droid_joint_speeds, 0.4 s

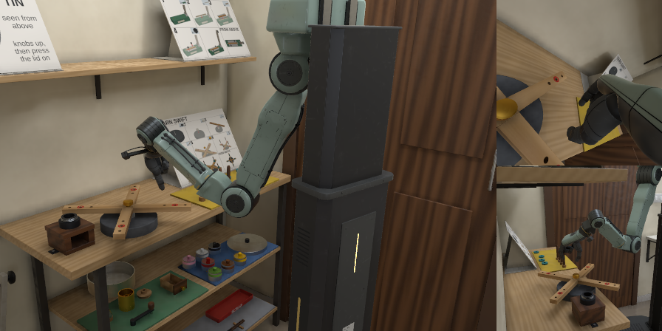R joints -35 15 113 -43 -105 29, 558 166 955, 0 -27 -96, 94 -32 9, 35, tips 19 21 148, 20 97 150, 8 52 90, -13 48 79. Torso joints 660. Base. Camera -822 855 1504, 75 -59 -30, -61 -79 2

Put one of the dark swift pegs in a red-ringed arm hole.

[0.25, -0.23, 0.23, 0.09, 0.37, -0.82, 0.87, 0.000, 0.020, 0.000, 0.003, -0.036, 0.000, 0.000, 0.000, 0.000, 0.000, 0.000, 0.000, 0.000, 0.000, 0.000, 0.000]
